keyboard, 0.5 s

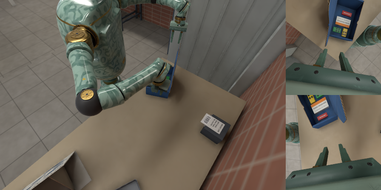R 66 605 458, 4 98 20, 91 5 -42, 35. L 216 579 881, -9 97 -24, -97 -3 24, 39. Base. Camera 836, -2 81 58, 100 2 0

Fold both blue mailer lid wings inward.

R> d79 r8 w48 i2 q9 l1 z5 L> d22 f14 s17 j1
